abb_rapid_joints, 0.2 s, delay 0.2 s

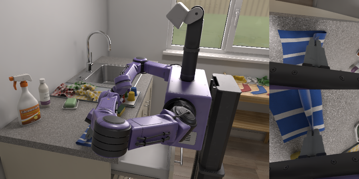R joints 89 34 91 125 26 112 -35, 445 -49 964, 46 -1 -89, 89 -2 46, 3. L joints 117 55 64 135 -85 -85 17, 447 157 964, 46 -1 -89, 89 -2 46, 2. Torso joints 731. Base. Camera 102 903 1555, 18 -90 -41, -98 -21 4
T_ROB_R: MoveAbsJ [89.2,33.9,91.1,125.2,25.6,112.2,-34.9], vmax, fine, tool0;
T_ROB_R: g_MoveTo 2.8;
T_ROB_L: MoveAbsJ [116.7,55.1,64.3,135.4,-85.1,-85.2,17.3], vmax, fine, tool0;
T_ROB_L: g_MoveTo 2.1;
Set_torso [730.8];
Set_base [0.0,0.0,0.0];

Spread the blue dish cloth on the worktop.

T_ROB_R: MoveAbsJ [88.3,33.7,86.5,130.1,17.8,112.2,-29.0], vmax, fine, tool0;
T_ROB_R: g_MoveTo 5.1;
T_ROB_L: MoveAbsJ [112.6,57.0,62.6,141.3,-96.6,-86.3,24.7], vmax, fine, tool0;
T_ROB_L: g_MoveTo 0.0;
Set_torso [733.4];
